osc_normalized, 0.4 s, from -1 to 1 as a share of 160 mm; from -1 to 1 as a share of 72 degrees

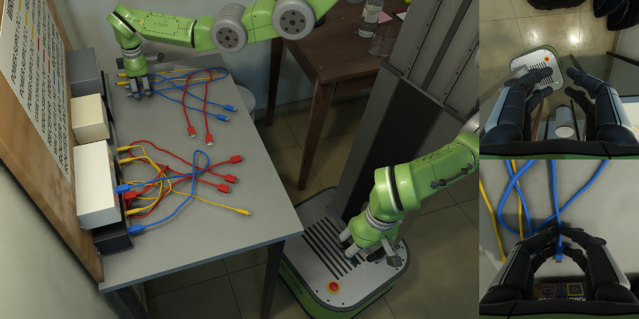R 462 -606 16, 0 -1 -100, 32 95 -1, 0, tips 18 -6 148, 18 10 148, -18 12 146, -18 -12 145. L 278 197 51, 0 0 -100, 94 -35 0, 20, tips 18 18 147, 18 -18 147, -18 -18 147, -18 18 147. Base. Camera 708 364 841, -34 -53 -78, -84 54 0

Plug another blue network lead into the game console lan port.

[0.001, -0.003, 0.134, 0.000, 0.000, 0.000, 0.99, 0.001, 0.063, -0.081, 0.000, -0.069, -0.124, 0.000, -0.074, -0.120, 0.000, 0.079, -0.115, 0.000, 0.000, 0.000, 0.000, 0.000, 0.000, 0.69, 0.000, 0.000, 0.000, 0.000, 0.000, 0.000, 0.000, 0.000, 0.000, 0.000, 0.000, 0.000, 0.000, 0.000, 0.000]
